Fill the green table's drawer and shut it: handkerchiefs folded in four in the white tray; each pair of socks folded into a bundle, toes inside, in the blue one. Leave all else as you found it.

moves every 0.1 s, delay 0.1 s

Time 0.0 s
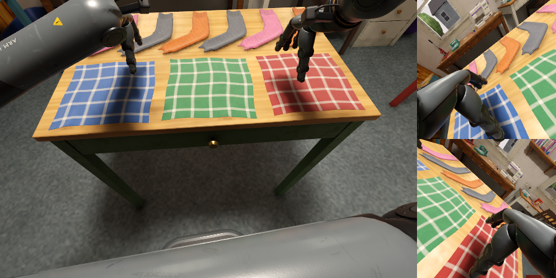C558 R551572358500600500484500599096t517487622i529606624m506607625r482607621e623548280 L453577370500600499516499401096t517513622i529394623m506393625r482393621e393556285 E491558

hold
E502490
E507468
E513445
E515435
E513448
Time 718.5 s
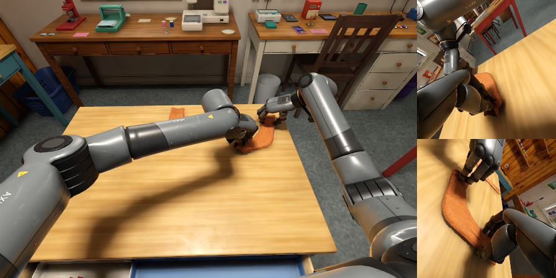C549 R562632396500598522403495522033t517522624i526572625m506572625r487540567e588597296 L532629365497600508408500460000t516462625i524448625m506452625r486457556e438569301 E488549

R499506499
R499506500
hold
R500506500499500501500
hold
Rt501502501i500497500m500497500
Rt501504501i500495500m500495500
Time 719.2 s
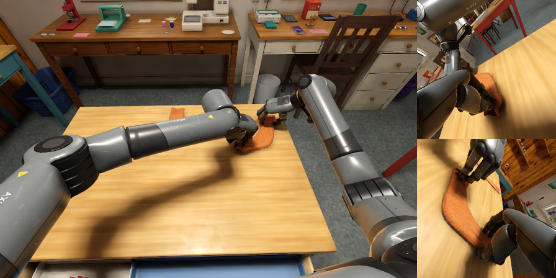C549 R562633397500598522403495523033t516522623i526571625m506572625r487540567e588597297 L532629365497600508408500460000t516462625i524448625m506452625r486457556e438570301 E488549

Rm500495500
Rt501506500i500495500m500495500
Rt501507500i500495500m500495500
Ri500495500m500495500
Rt501508499i500495500m500495500
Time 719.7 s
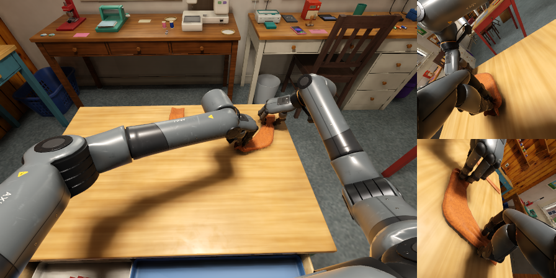C549 R562632397500598522403495523024t516524624i525565625m506565625r487540567e588597297 L532629365497600508408500460000t516462625i524448625m506452625r486457556e438570302 E488549

Rt501509499i499495500m500495500
Rt501509499i499495500m500495500
Ri499494500m500495500
Rt501508500i499494500m500495500
Rt501507500i499494500m500495500
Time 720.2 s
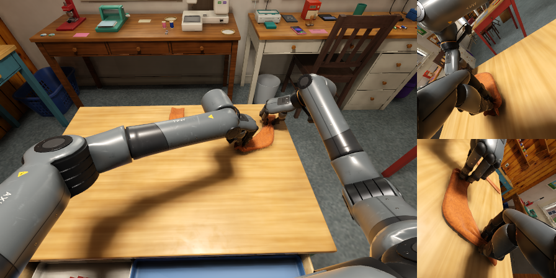C549 R562632397500598522403495523011t515530624i524557625m506557625r487540567e588597297 L532629365497600508408500460000t516462625i524448625m506452625r486457556e438569301 E488549

R500506500t501507500i499493500m500494500
Rt501509499i499493498m500494499
Rt501509499m500494499
hold
Rt502514496i499494498m500495498r500500499
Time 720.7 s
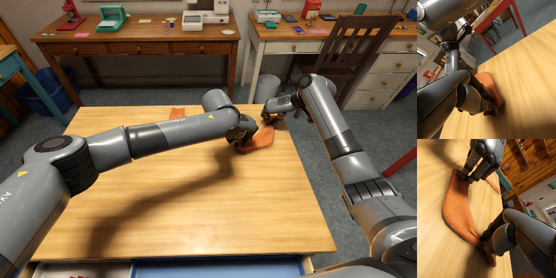C549 R562632397500598522403495523000t515535625i524549624m506550625r487540567e588597297 L532629365497600508408500460000t516462625i524448625m506452625r486457556e438569301 E488549

Rt503524492i499490496m500491495r500500497
Rt505531487i499487494m500488492
Rt505530488m500488493r500500497
Rr500500497
Rr500500497
